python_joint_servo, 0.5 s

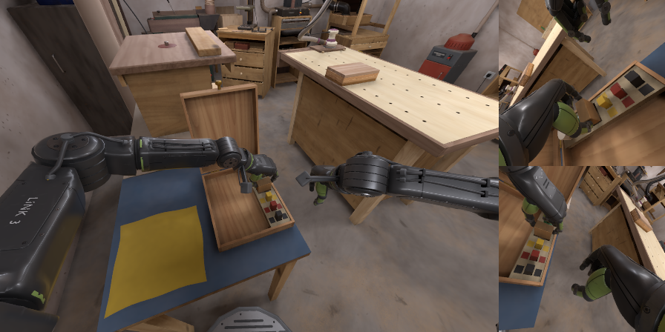R joints 83 61 -90 133 48 -78 76, 424 -201 134, -1 -1 -100, 100 0 -1, 20, tips 15 22 124, 15 72 126, 6 43 74, -10 40 66, -22 40 59. L joints 88 19 -106 88 79 -31 -1, 519 -62 79, 18 -3 -98, -29 95 -8, 29, tips 15 -17 124, 15 -76 125, 7 -45 63, -10 -43 56, -22 -42 51. Torso joints 434. Base. Camera 105 -3 581, 70 -1 -71, -2 -100 0
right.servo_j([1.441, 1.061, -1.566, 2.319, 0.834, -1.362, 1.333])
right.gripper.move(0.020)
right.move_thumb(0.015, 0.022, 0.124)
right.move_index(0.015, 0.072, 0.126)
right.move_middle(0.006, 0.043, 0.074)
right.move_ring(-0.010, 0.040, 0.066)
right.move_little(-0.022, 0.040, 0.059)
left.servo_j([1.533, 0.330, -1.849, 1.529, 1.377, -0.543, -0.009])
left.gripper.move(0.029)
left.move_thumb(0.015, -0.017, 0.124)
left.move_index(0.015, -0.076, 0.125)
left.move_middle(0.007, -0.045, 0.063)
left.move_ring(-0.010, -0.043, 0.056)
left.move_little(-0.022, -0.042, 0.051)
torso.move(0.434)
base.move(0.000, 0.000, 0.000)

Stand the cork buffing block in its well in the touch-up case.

right.servo_j([1.440, 1.059, -1.568, 2.318, 0.832, -1.361, 1.334])
right.move_thumb(0.015, 0.023, 0.124)
right.move_index(0.015, 0.071, 0.126)
right.move_middle(0.006, 0.043, 0.075)
left.servo_j([1.515, 0.321, -1.831, 1.481, 1.505, -0.584, -0.111])
left.gripper.move(0.014)
left.move_thumb(0.015, -0.029, 0.122)
left.move_index(0.016, -0.064, 0.124)
left.move_middle(0.007, -0.044, 0.063)
left.move_little(-0.021, -0.041, 0.051)
